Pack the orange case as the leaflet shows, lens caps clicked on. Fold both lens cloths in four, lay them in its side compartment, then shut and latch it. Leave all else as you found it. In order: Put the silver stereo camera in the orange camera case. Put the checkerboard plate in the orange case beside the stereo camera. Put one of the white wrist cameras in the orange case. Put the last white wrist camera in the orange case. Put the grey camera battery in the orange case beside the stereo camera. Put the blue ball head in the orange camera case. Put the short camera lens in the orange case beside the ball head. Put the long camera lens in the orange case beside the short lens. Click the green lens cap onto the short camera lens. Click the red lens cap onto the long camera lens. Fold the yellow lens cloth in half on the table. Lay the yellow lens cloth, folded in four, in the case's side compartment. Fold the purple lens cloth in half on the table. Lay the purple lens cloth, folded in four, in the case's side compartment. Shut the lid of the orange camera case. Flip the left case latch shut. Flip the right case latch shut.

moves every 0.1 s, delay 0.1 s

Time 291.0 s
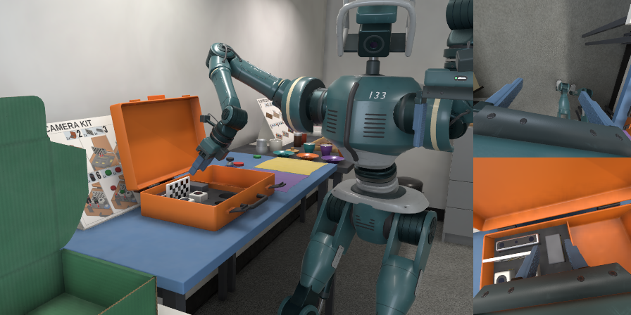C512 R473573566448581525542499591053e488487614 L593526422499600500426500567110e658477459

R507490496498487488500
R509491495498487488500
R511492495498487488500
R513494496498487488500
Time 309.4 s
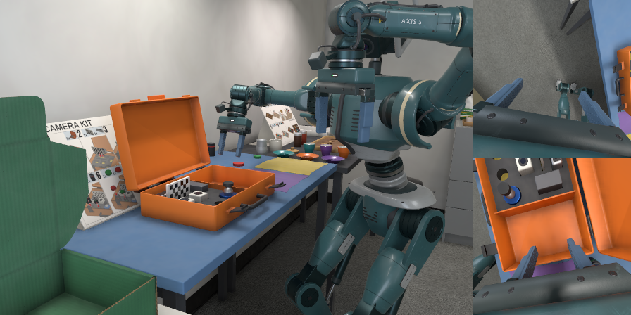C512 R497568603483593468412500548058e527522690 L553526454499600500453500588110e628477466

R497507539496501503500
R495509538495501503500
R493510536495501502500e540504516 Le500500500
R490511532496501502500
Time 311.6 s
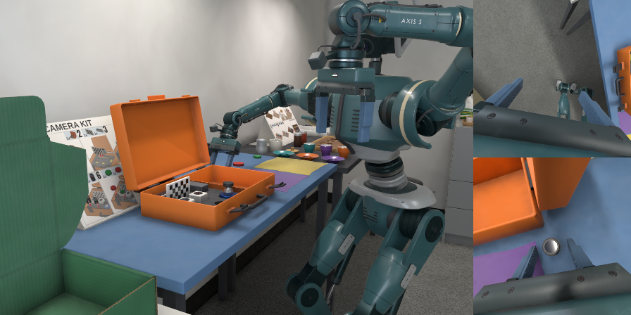C512 R485592633475587457414500550058e554523704 L553526454499600500453500588110e628477466

hold
hold
R500499500501500500493
hold
R500500500
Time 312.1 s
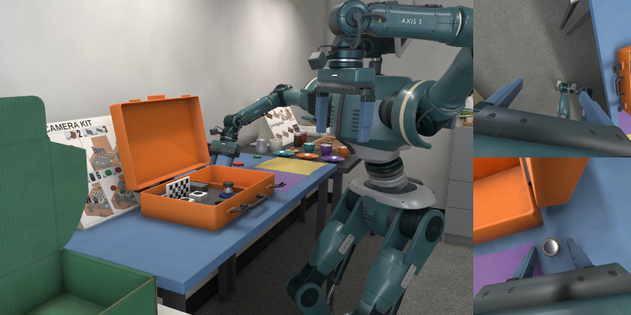C512 R485593633475587457414500551058e553523704 L553526454499600500453500588110e628477466

R500501500500499500493
hold
R500500500500500500493
hold
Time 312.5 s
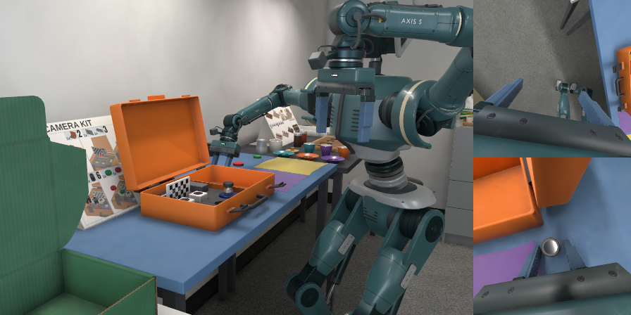C512 R485593633475587457413500550044e552523704 L553526454499600500453500588110e628477466

R500500500500500500493
hold
R500500500500500500493
hold
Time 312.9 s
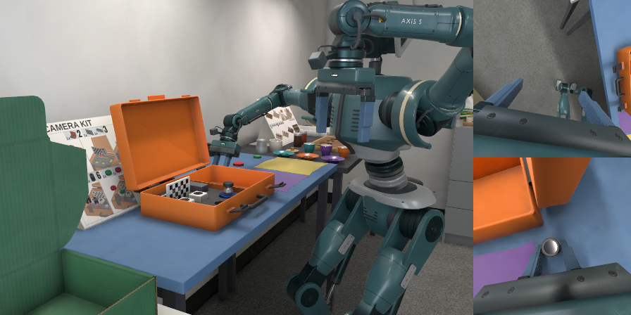C512 R485593633475587457413500550033e552523704 L553526454499600500453500588110e628477466

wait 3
R501491502
R503481503
R504471502e512502504
R505464501499500500500e514503504
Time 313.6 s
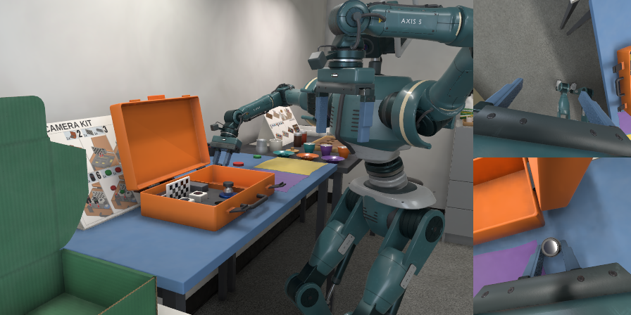C512 R486588634475587457413499550033e555523705 L553526454499600500453500588110e627477466

R510462495e511503503
R515464487e507502502
R521468479e502502500
R524473472
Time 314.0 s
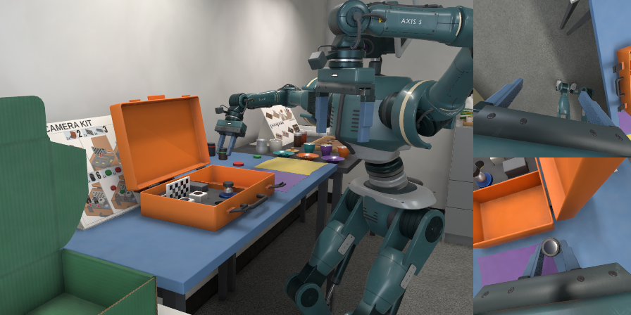C512 R492572630475587457413499550033e559524706 L553526454499600500453500588110e627477467

R520482469
R513489468
R506493464
R501493459499499500500
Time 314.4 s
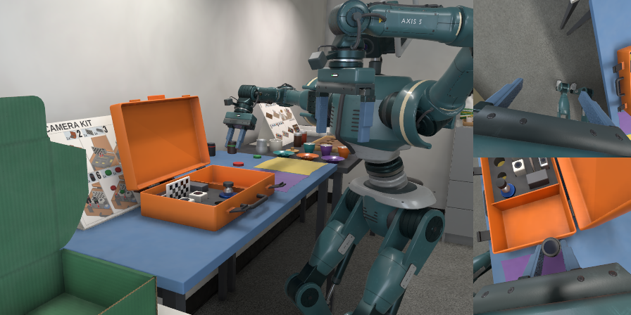C512 R500565617475587457413499550033e554524705 L553526454499600500453500588110e628477466

R498494455499498500500
R495495452500498500500
R493496450
R492496449500499500500
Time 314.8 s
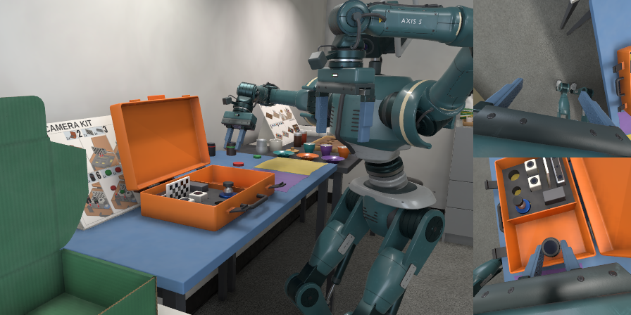C512 R499562597476587457412500548033e534522695 L553526454499600500453500588110e628477466

R492497450e458493459
R493498451499499501500
R495499452499499501500
R498501453
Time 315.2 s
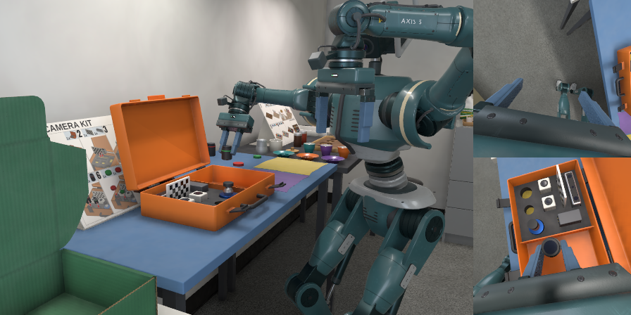C512 R496561574476587456412500547033e514520676 L553526454499600500453500588110e627477467

R499504452
R499507451
R498510454
R498512459e489502460
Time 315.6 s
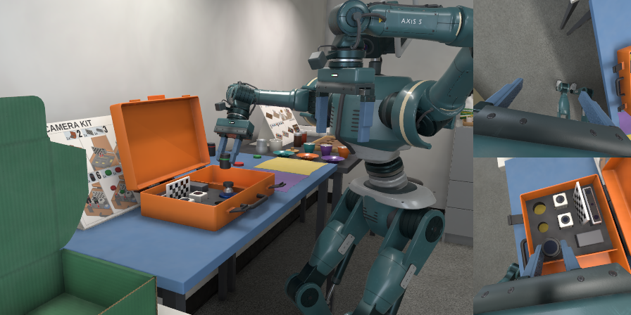C512 R495564553477587456411500547033e503520654 L553526454499600500453500588110e628477467

R497516466e493503466 Le500500500
R496521474
R495526483
R496528489
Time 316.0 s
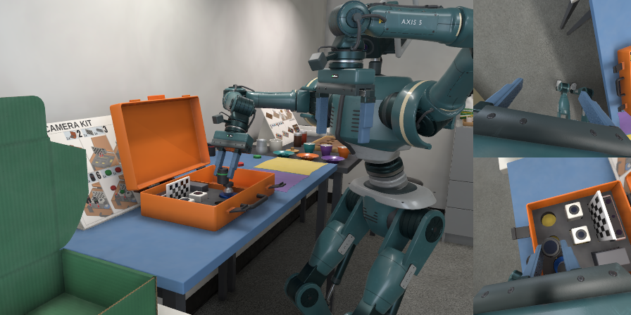C512 R494572539477587456412500547033e500523639 L553526454499600500453500588110e628478466

R498525494
R499517497
R499508499
R500502500501500500500
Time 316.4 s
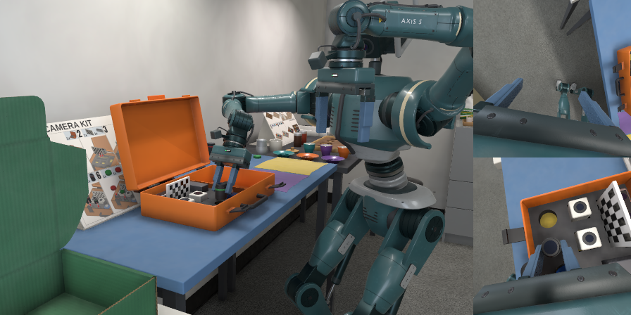C512 R493581536477587456412500547033e500528635 L553526454499600500453500588110e628477467

hold
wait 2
R500501500
R500503500
R500505500
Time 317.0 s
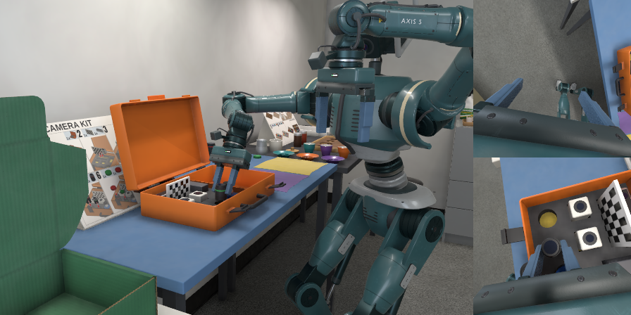C512 R493581536477587456412500547033e500528635 L553526454499600500453500588110e627477467

R500505500
R500504500
R500504500
R500505500
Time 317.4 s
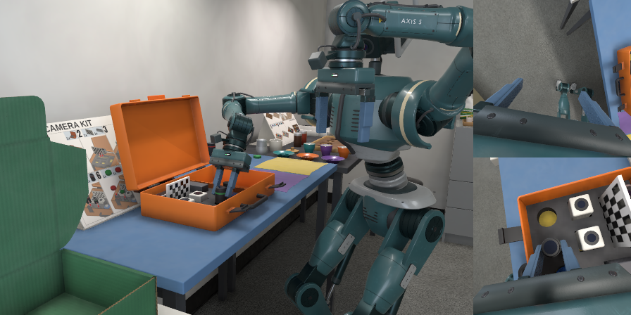C512 R493583536477587456412500547033e500529635 L553526454499600500453500588110e627477467

R500505500
R500505500
R500505500
R500505500
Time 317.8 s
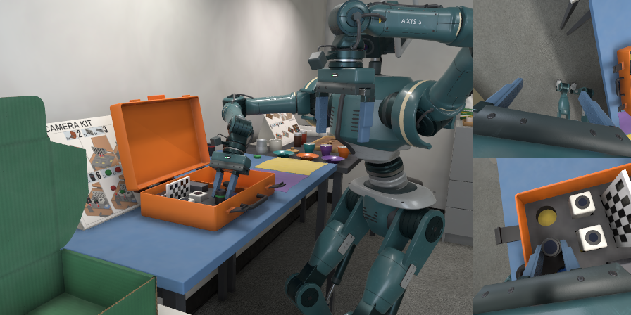C512 R493586536477587456412500547033e500530634 L553526454499600500453500588110e627477467

R500504500
R500504500
R500505500
R500500500
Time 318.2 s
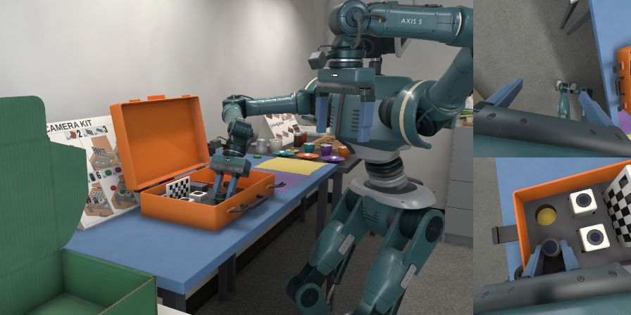C512 R493587536477587456412500547033e500531634 L553526454499600500453500588110e627477467

hold
hold
hold
hold
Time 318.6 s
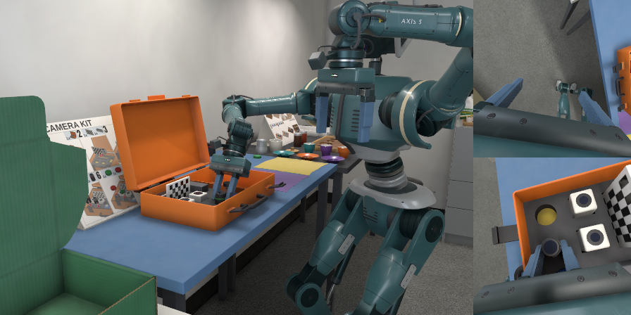C512 R493587536477587456412500547033e500531634 L553526454499600500453500588110e627477467

hold
R500500500500500500510
R501500500500500500506
hold
R500494500
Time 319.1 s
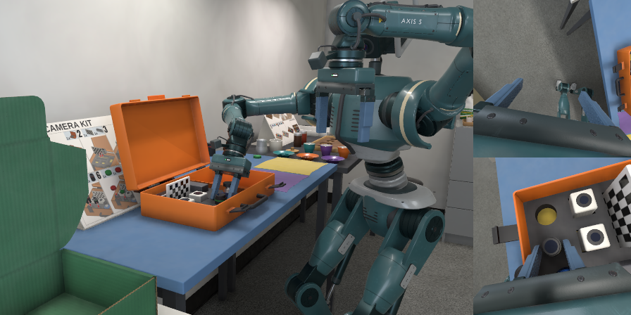C512 R493587536477587456412500547039e500531634 L553526454499600500453500588110e627477467

R500485500
R500474500
R500467500500500500529
R500470503500501500500
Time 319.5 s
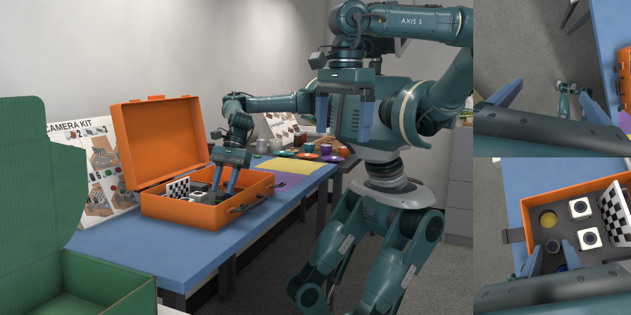C512 R493579536477587456412500547039e500528635 L553526454499600500453500588110e627477467

R500478507501503499500
R500484515502504499500
R500487524502505499500
R501489534502505498500
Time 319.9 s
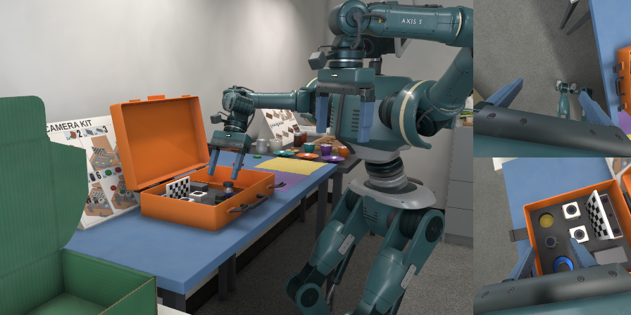C512 R493570541476588459414500551068e500523637 L553526454499600500453500588110e627477467

R501490542502505498500e507492535
R501491547502505499500e511491541
R502493551502505498500 Le500501500
R502494553502505498500
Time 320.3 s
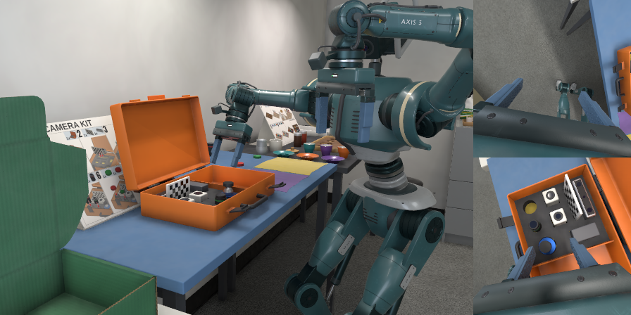C512 R494566560474589463418500557068e503520653 L554527454499600500453500588110e627478467

R502494554502505498500
R502498553503505498500
R502498551503505498500
R503499548502506498500
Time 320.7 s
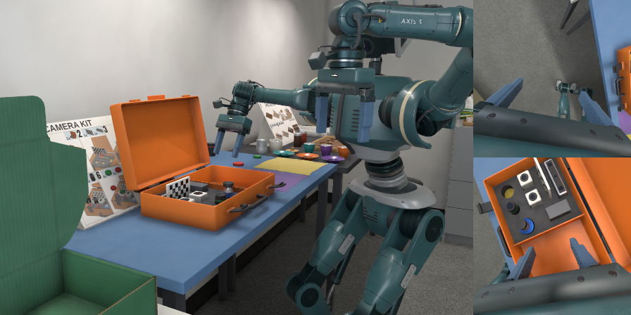C512 R494563584474591468423500564068e513519673 L553526454499600500453500588110e627477466

R503499545501508499500
R503500543501509499500
R505501542501509499500
R505501542501509499500
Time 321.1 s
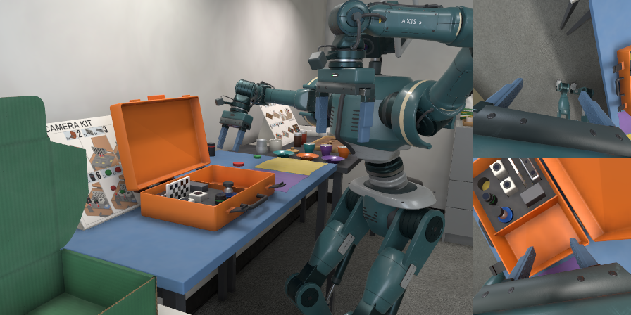C512 R495563604472592473431500573068e527521689 L553526454499600500453500588110e627477466

R505501543501509499500
R506501543501509499500
R506501543501509499500
R506501543501509499500
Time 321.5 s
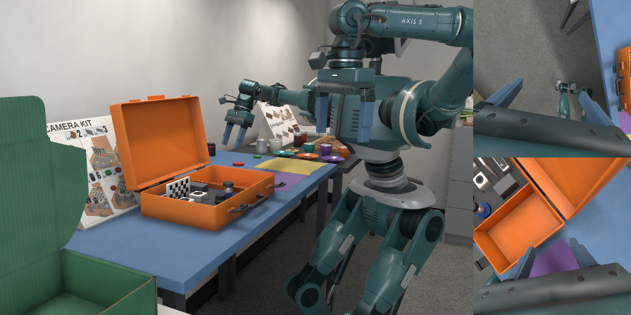C512 R498564623469593478442500581068e544523701 L553526454499600500453500588110e627477466

R506501543501509499500e542507512
R505501542501509499500e539508509
R504502542500509499500e539506506
R503502542500509499500e535505503
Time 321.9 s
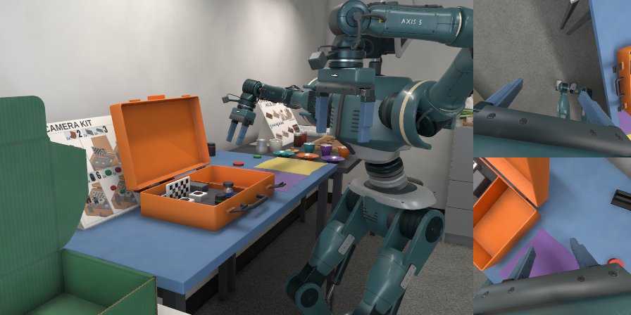C512 R500564642468593483454500589068e563526707 L553526454499600500453500588110e627478467

R502502542501509499500e531505502
R500501542501510500500
R499501542501511500500
R498502542500512501500
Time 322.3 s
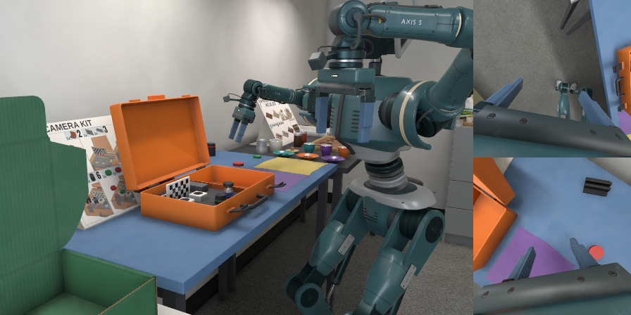C512 R500565660466593488468500595068e578528708 L553526454499600500453500588110e627478467

R496502542500512502500e520504498
R495502544501513502500e516505498
R495502544501513501500e513502499
R494502544500513501500e509501499
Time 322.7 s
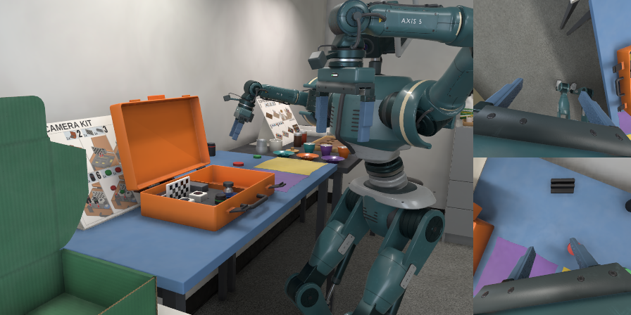C512 R498565680463593495486499599068e587529707 L553526454499600500453500588110e628477466

R492502544500513502500e504501499
R491503544501513502500e503499500
R491504543501513502500e498502500
R489503542501512502500
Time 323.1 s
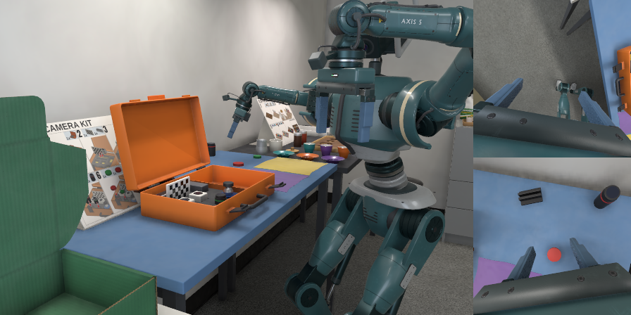C512 R494567699460592503506499600068e589529707 L553526454499600500453500588110e627478466

R488504541500512502500
R487505540500513502500
R485505538501513502500e484500502
R483505536501513502500e481501502
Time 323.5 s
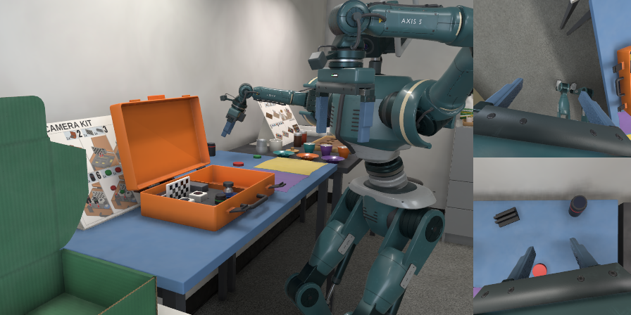C512 R488568717459591510525500597068e586529707 L553526454499600500453500588110e628477466

R482506535501512502500e481500501
R480508534502511502500e479500500
R478511533502511503500
R478512529502510503500
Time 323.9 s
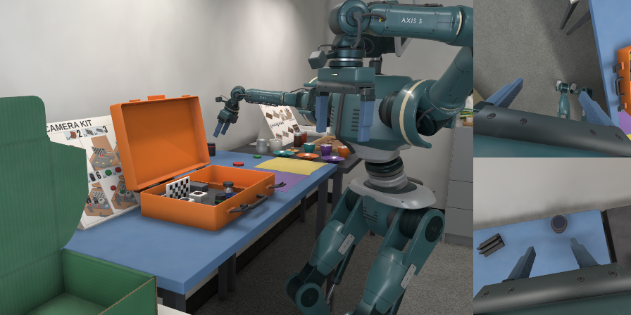C512 R479572733459589519542500591068e576529708 L553526454499600500453500588110e628477466

R480511524501509502500
R485508517501507501500
R489505511501504501500
R494503506501502501500
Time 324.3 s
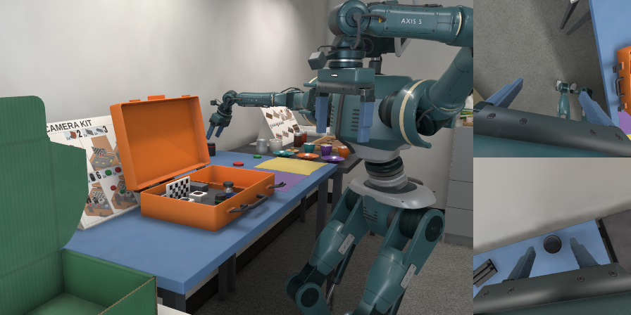C512 R471576742460588525553500585068e566528707 L553526454499600500453500588110e628477466

hold
hold
R500509499
R500518499
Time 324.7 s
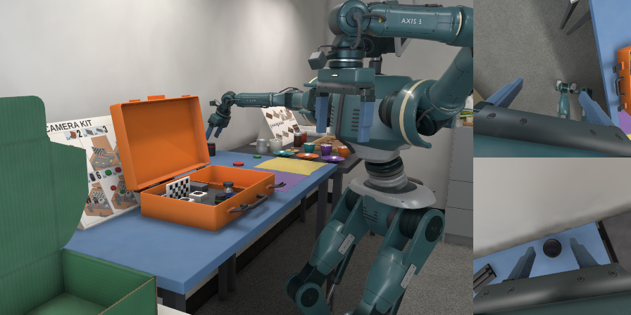C512 R470577743459588526554500584068e564528707 L553526454499600500453500588110e628477466

R499521499e497505500
R499520499
R499520499
R500519499
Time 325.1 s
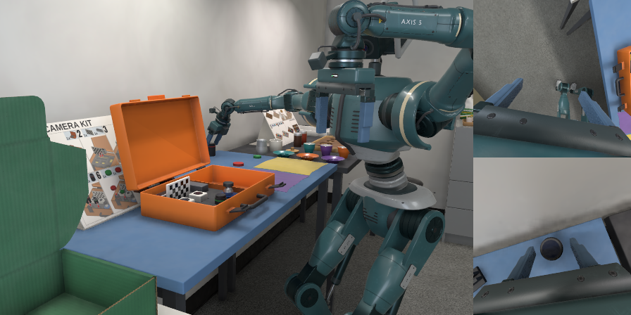C512 R470586743459588526554500584068e563529707 L553526454499600500453500588110e627478467

R500511499
R500503500
hold
R500500500
R500500500500500500492
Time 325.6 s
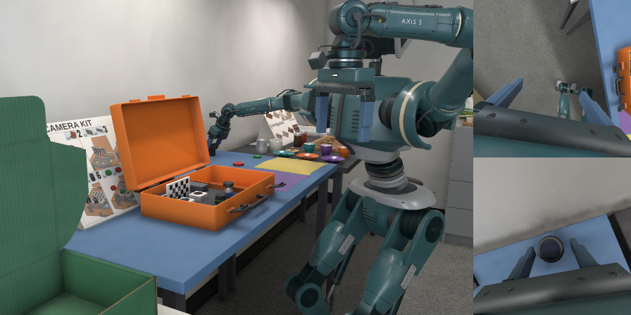C512 R470591743459588526554500584068e563529707 L553526454499600500453500588110e627478467

hold
R500500500500500500492
R500500500500500500492
R500500500500500500492
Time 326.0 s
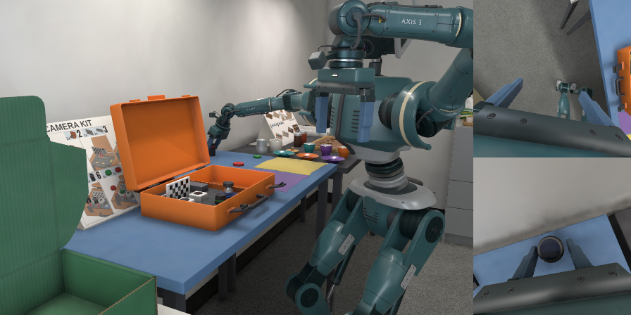C512 R470591743459588526554500584056e563529706 L553526454499600500453500588110e627478467

R500500500500500500492
R500500500500500500492
R500500500500501500492
hold
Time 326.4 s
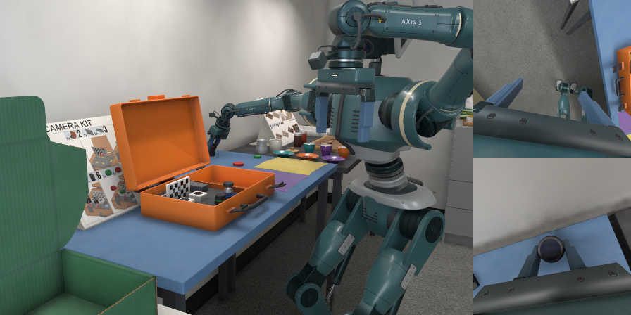C512 R470591743459588526554501584044e563529707 L553526454499600500453500588110e627478467

hold
hold
hold
R501491499
R503481498
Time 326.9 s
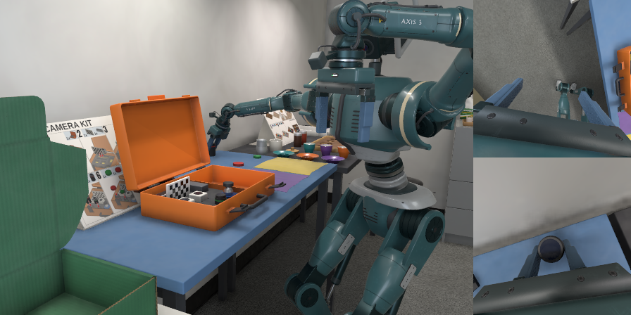C512 R470590743460588526555501584043e563529706 L553526454499600500453500588110e627478467

R506472494500498500500
R509468489500496500500e516501502
R514472480500492499500e522503502
R517478470500488500500e526502502
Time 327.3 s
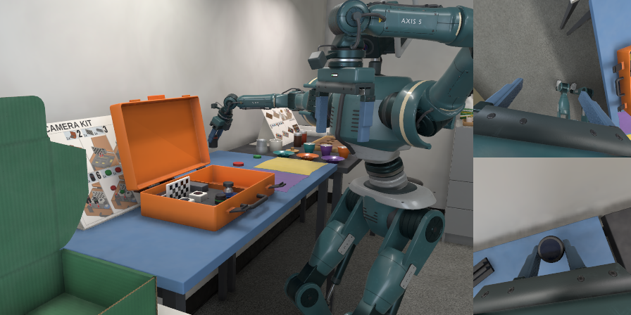C512 R473578739458588524551500586043e568528707 L553526454499600500453500588110e627477467

R519482461500486500500e529501501
R520484455499485500500e529503499
R520488454499485499500
R517490454499485499500
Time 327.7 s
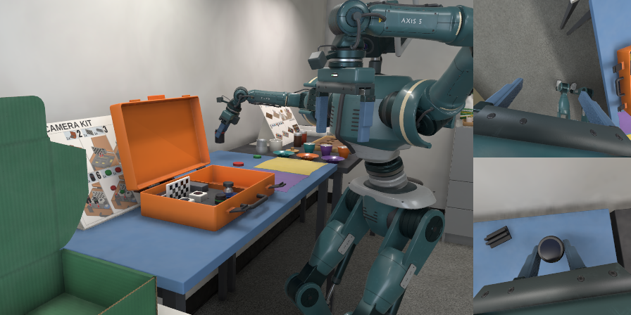C512 R482570722454588516531499595043e580530708 L553526454499600500453500588110e628477466

R515492454500485499500e516502498
R513492454500485499500e512504498
R511493453499485499500
R510494451499485499500
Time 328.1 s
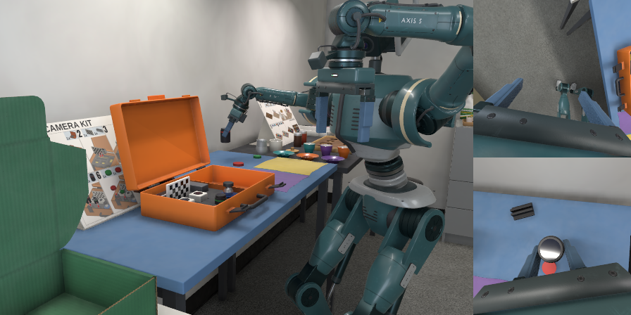C512 R489566701453588506509498600043e588530707 L553526454499600500453500588110e628477466

R509494450499485499500e499500500
R508494450499485498500e494502501
R507495450499485498500
R506495450500486499500
